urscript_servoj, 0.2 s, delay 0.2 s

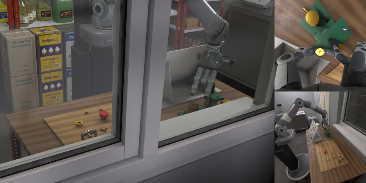R joints -21 48 -6 77 -12 65 55, 691 186 953, 0 0 -100, 51 -86 1, 30, tips 0 -28 158, 30 118 163, 0 25 160, -30 117 163. Torso joints 802. Base. Camera 1800 -945 1641, -75 51 -43, 54 84 6
servoj([-0.3580, 0.8292, -0.1090, 1.3488, -0.2166, 1.1332, 0.9567])
rq_move(205)
set_thumb([0.000, -0.028, 0.158])
set_index([0.030, 0.118, 0.163])
set_middle([0.000, 0.025, 0.160])
set_ring([-0.030, 0.117, 0.163])
set_torso([0.802])
set_base([0.000, 0.000, 0.0000])

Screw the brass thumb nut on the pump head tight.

servoj([-0.3441, 0.8284, -0.0901, 1.3496, -0.2318, 1.1318, 0.8836])
rq_move(221)
set_thumb([0.000, -0.023, 0.158])
set_index([0.030, 0.124, 0.157])
set_middle([0.000, 0.020, 0.160])
set_ring([-0.030, 0.124, 0.157])
set_base([0.000, 0.000, 0.0001])
